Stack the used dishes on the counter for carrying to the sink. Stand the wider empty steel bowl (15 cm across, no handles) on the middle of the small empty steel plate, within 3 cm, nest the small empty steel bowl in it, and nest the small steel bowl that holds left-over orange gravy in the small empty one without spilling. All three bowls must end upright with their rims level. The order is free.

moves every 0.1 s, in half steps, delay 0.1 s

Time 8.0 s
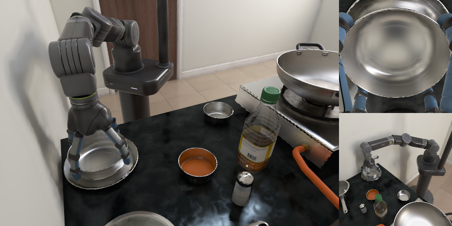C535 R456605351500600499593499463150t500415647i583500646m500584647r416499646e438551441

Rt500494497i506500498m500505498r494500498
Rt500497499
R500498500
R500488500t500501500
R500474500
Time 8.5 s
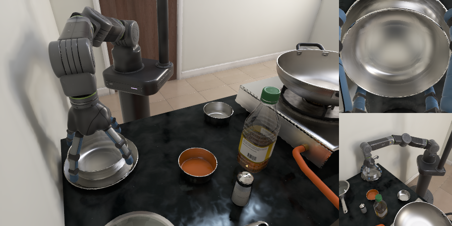C535 R456605351500600499593499463150t500409644i591500644m500590644r409499644e439551441

R508456506
R521442512t500504502i497500502m500496502r503501502
R548446527t500509502i491500502m500491502r509501502
R577460543t500511502i486500502m500487502r514500502
R601478557t500508501m500489501r511500501
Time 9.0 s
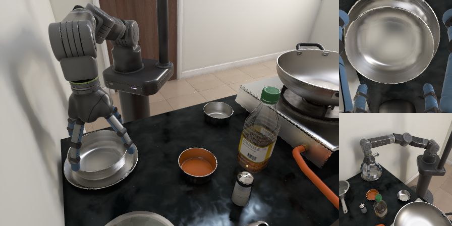C535 R461595354500600499593499463150t500416646i584500646m500584646r415500646e440545443

R612488564i489500500m500489500r511500500
R617496566t500503500i489500500m500489500r512500500
R617500566t500508500i496500500r505500500
R618500568t500509500i495500500r505500500
R618500568t500509500m500498500r503500500
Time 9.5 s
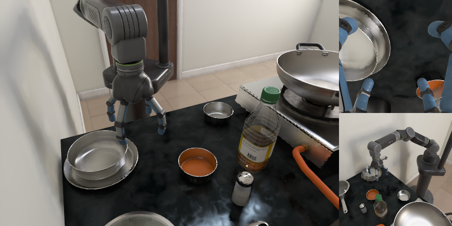C535 R486593368500600499593500463125t500427647i569500647m500568647r431500647e442535449

R617500566t500499500i493500500m500494500r508500500
R617500566502500499500t500497500i499500500m500499500r502500500
R619500566t500502500
R617500566t500507500i493500500m500494500r506500500e551500501
R617500566t500503500i500501500m500501500r499500500
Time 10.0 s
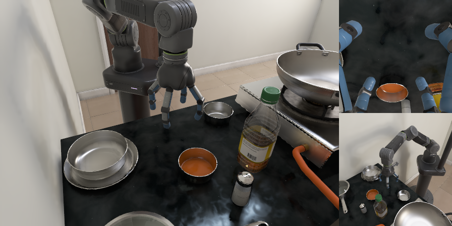C535 R514593384500600500593500463115t500433647i564500647m500564647r436500647e451532450

R617502566t500501500r498500500
R612504564i504500500
R604508558
R580512546
R553516530r499500500
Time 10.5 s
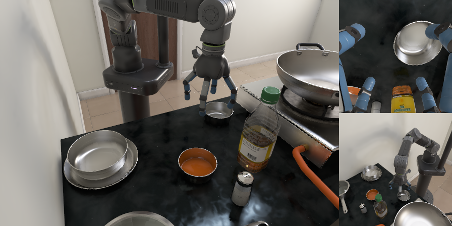C535 R536594396500600500593500463115t500434647i566500647m500565647r435500647e464533451

R526512514500500500500
hold
hold
hold
R500508500
R500520500
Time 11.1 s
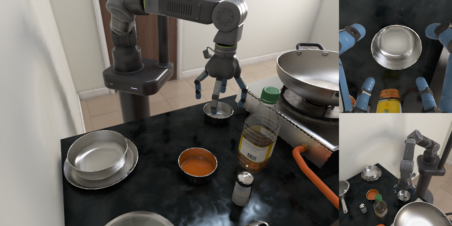C535 R541596399500600500593500463115t500434647i566500647m500565647r434500647e466534451

R500534500
R500542500
R500540500
R500530500t500503500i498500500m500498500r503500500
R500520500t500509500i492500500m500493500r508500500
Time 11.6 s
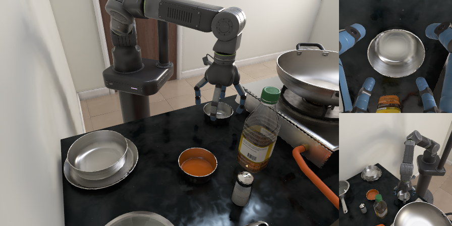C535 R541603399500600500593500463115t500434647i566500647m500565647r434500647e465536450

R500512500t500512500i489500500m500489500r512500500
R500508500i488500500m500489500r512500500
Rt500505500i488500500m500489500r512500500
Rt500503500i495500500m500495500r505500500
Rt500494500i498500500m500498500r503500500
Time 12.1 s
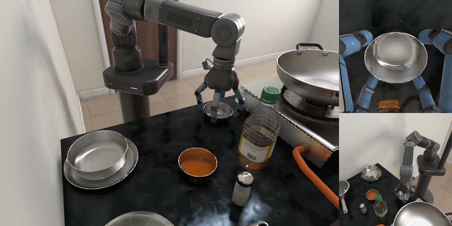C535 R541605399500600500593500463094t500443647i554499647m500553647r447499647e465536450

Rt500498500i492501499m500492499r508500499
Rt500503499i485501498m500486498r515500498
Rt500507499i484501498m500485498r516501498
hold
Ri484501498
Rt500504500
hold
Ri484502498
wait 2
R500486500
R498468501
R492440496
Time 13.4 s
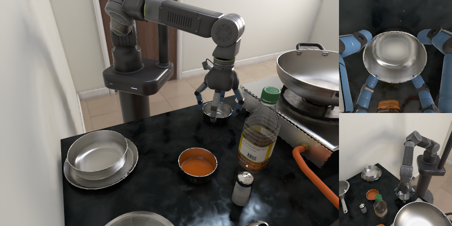C535 R541604399500600500593500463091t500445647i553498646m500552647r447498646e465535450

R480422490
R452420473
R424432459i484503498
R400458447
R387478441
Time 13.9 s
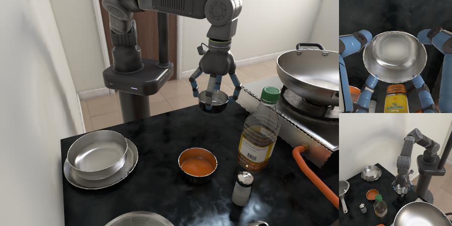C535 R532589394500600500593500463091t500445647i553499646m500552647r447498646e460531452

R382494436
R382498436
R382500436
R382500436e447514489
R382500436
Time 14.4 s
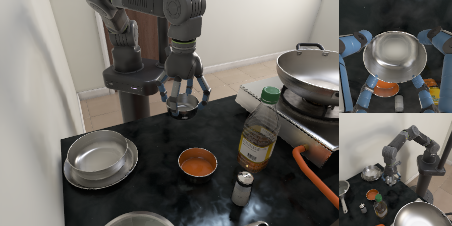C535 R506588380500600500593500463091t500445647i553499646m500552647r447498646e447531451

R380500437
R382500436
R379502435
R382500436
R382502436
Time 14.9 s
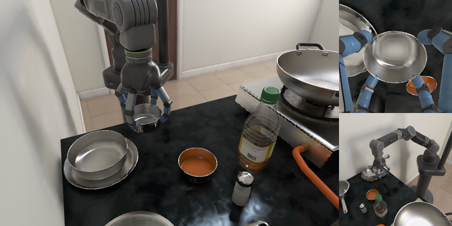C535 R480588366500600500593500463091t500445647i553499646m500552647r447498646e440537448

R389502440r516503498
R398506445
R424510459
R448512474
R474510486
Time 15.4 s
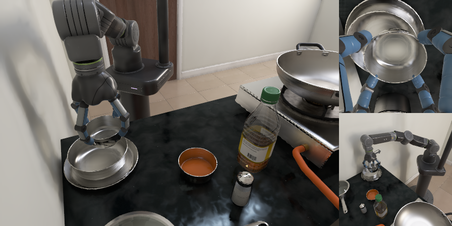C535 R458589355501600500593500463091t500445647i553499646m500552647r448499646e442547443

hold
hold
hold
R501512496
R501530491
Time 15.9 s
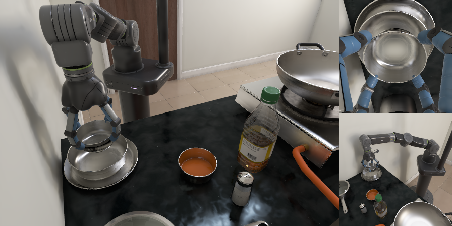C535 R456590354500600500593500463091t500445647i553499646m500552647r448499646e443548442

R500558487
R499574485
R498570488
R500550494t500503500i488502499m500490499r512502499
Rt500501500i496501500m500497500r504501500
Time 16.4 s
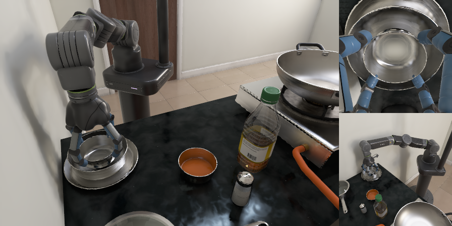C535 R456603351500600500593500463091t500445647i553499646m500552647r447499646e441552441

Rt500499500i501500500m500501500r499500500
R500498500t500499500i501500500m500501500r499500500
Rt500498500i502500500m500502500r498500500
Rt500498500
hold
Rt500500499i501500500m500501500r499500500
R500498500t500501500i501501500m500503500r498501500
R500488500
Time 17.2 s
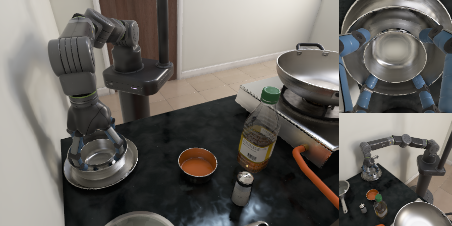C535 R456604351500600500593500463097t500443646i556499647m500555647r444499647e440552441

R503476501m500502500
R510460505
R524450508t500497500i503500500m500503500r497501500
R555452512t500492500i508500500m500508500r492501500
R585464512498500501500t500491500i509500500m500509500r491500500
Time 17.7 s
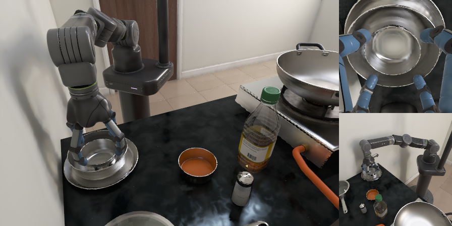C535 R459597352500600500593500463101t500442647i558500647m500558647r442500647e444550441

R609478514497500499500t500494500
R619490513497502499500r497500500
R624500515497502497500
R625506517497504499500
R614510516497502499500
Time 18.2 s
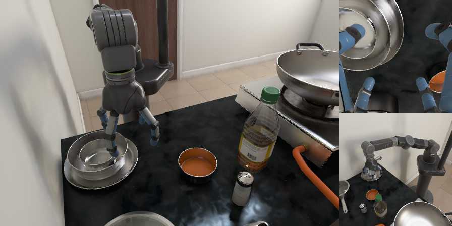C535 R483593355501600498593498462116t500434647i566500647m500566647r434500647e456549442

R603516516497502499500
R572520510
R546522505
R522516501
hold
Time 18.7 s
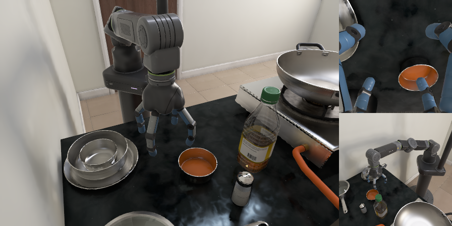C535 R500597357501600496592497461116t500434647i566500647m500566647r434500647e464552442

hold
R500500500
hold
R500502500
R499510498
R501520497
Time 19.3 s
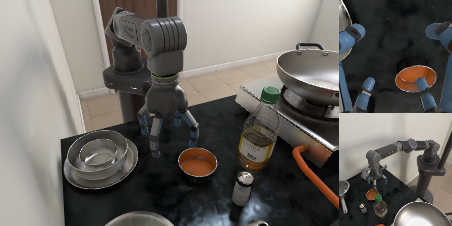C535 R501598357501600496592497461116t500434647i566500647m500566647r434500647e464552442

R502538495
R504548494
R501542502
R495526517
R488512532
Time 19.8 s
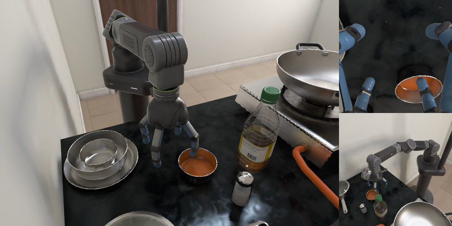C535 R501606358501600496592497461116t500434647i566500647m500566647r434500647e460552441

R481504543
R478500557
R474500563
R476500557
R483498542
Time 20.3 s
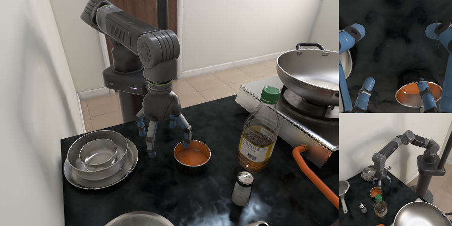C535 R496607370501600496592497461116t500434647i566500647m500566647r434500647e443540446

R493484522
R501470504
R523458481499500498500
R544454463497498499500
R568462448495498498500
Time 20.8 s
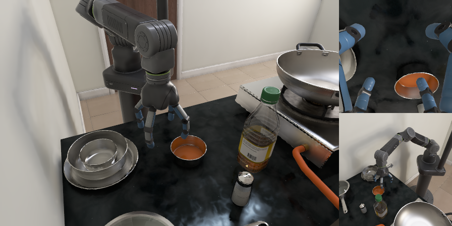C535 R499600368502600496592496461116t500434647i566500647m500566647r434500647e445538446

R580470439490496497500
R576482445490496497500
R559488458490498497500
R534494475
hold
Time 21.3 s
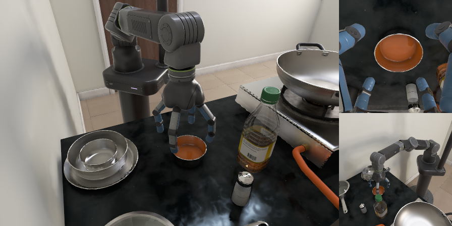C535 R513596358504599490593492463116t500434647i566500647m500566647r434500647e467550444

hold
R501500497
hold
hold
R502510499
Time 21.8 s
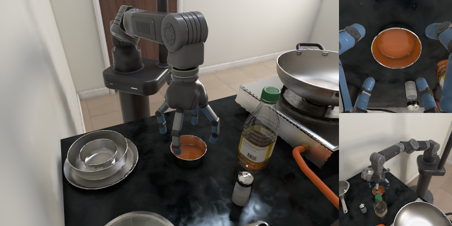C535 R513596358504599490593492463116t500434647i566500647m500566647r434500647e469551444

R503524497
R504540494
R504548492
R504546494
R504534494t500505500i497500500m500498500r502500500
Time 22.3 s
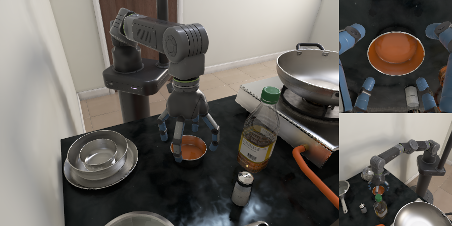C535 R514604356504599490593492463116t500434647i566500647m500566647r434500647e468553442

R503522497t500511500i492500500m500492500r508500500
R501514497t500513500i488500500m500488500r512500500
Rt500508500i488500500m500488500r512500500
Rt500504500i488500500m500488500r512500500
Rt500502500i495500500m500495500r505500500
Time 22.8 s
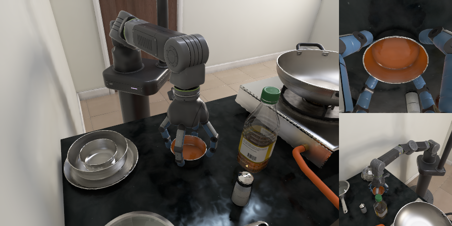C535 R514607356504599489593492463092t500446647i553500647m500554647r446500647e467554442

Rt500494500m500497500
Rt500499500i491501499m500491499r510500499
Rt500504500i484501498m500484498r516500498
Rt500507499i482501497m500483497r518501497
Rm500485498
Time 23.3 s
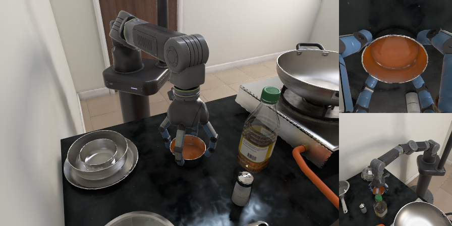C535 R514607356504599490593492463090t500445647i552498647m500551646r448498647e467554442

hold
hold
hold
R500490500
R498478501
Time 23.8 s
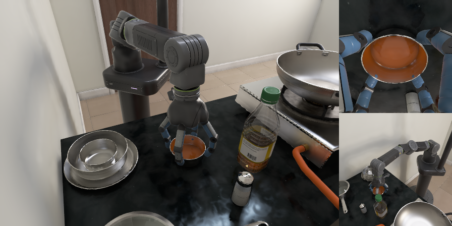C535 R514607356504599490593492463090t500445646i552498646m500551646r448498646e467554442

R495454504
R487436507
R468426505
R444428499
R418444491
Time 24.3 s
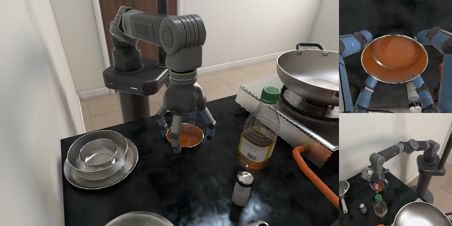C535 R510594357504599489593492463090t500445646i552498646m500551646r448498646e466550443

R401464484
R388482483
R385492486i483503498
R381498489
R382500491
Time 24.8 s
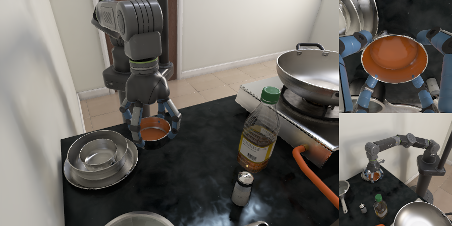C535 R486589354504599489593492463090t500445646i552498646m500551646r448498646e450544444

R381500489
R384500491
R393502492
R408506493r516503498
R432510495
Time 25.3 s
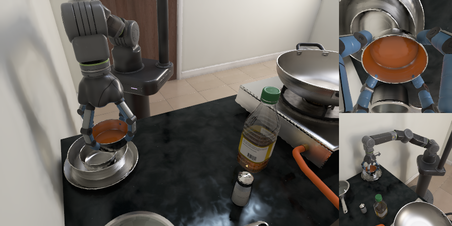C535 R462590352505599489593492463090t500445646i552498646m500551646r448498646e436542445

R458512496
R480508499
hold
R498500501
hold
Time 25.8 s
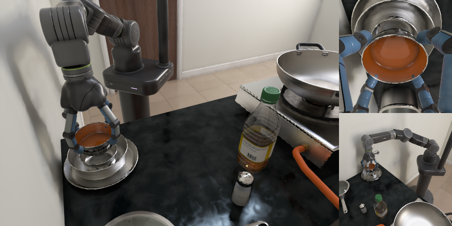C535 R457591351504599490593492463090t500445646i552498646m500551646r448498646e433542446

hold
R500512500
R498528501
R498544501
R498548501
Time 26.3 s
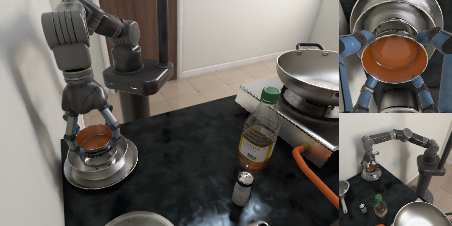C535 R456595351504599490593492463090t500445646i552498646m500551646r448498646e431543446

R500542500
R500530500
R500516500
hold
R500502500t500505500
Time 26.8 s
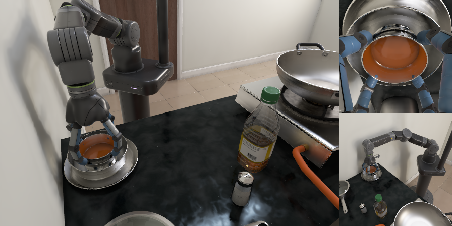C535 R456601351504599490593492463090t500445646i552499646m500551646r448498646e429544446

hold
hold
R500500500t500504500i487502499m500489499r513502499
R500498500t500501500i496501500m500496500r504501500
R500496500t500499500i501500500m500501500r499500500
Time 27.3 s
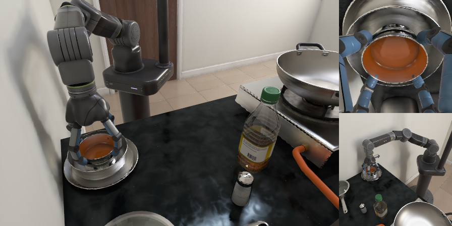C535 R456601351504599490593492463091t500445647i553499647m500552647r447498647e429544446

R500496500t500499500i501500500m500501500r499500500
R500490500t500498500i502500500m500502500r498500500
R500478500t500499500i501500500m500500499r499500500
R501452502t500496500i503500500m500503500r497500500
R500428506t500491500i509501500m500511500r491501500
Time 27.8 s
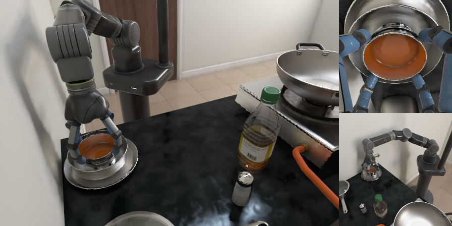C535 R456597351504599490593492463095t500442647i556498647m500554646r445498647e430543446

R499412522t500487500i515501500m500516501r486501500
R498406541i513501500m500514500r487501500
R495412557r492501500
R498422565t500498500
R496444554
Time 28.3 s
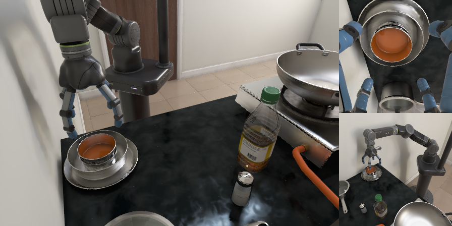C535 R456579360504599489593492463125t500430647i570499647m500570647r430499647e428532453

R499462539
R499482520
R501490508
hold
R500500500
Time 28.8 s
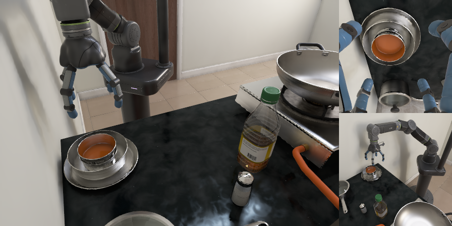C535 R456573365504599489593492463125t500429647i571499647m500570647r430500647e425528457

hold
hold
hold
hold
hold
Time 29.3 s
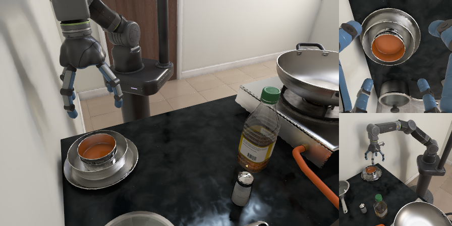C535 R456574365504599490593492463125t500429647i571499647m500570647r430500647e425528457

hold
hold
hold
hold
hold
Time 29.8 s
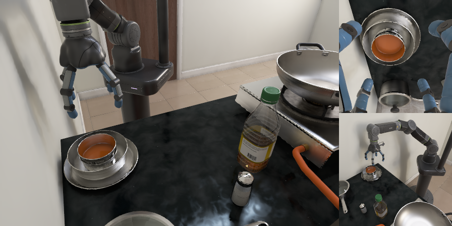C535 R456574365504599490593492463125t500429647i571499647m500570647r430500647e425528457

done
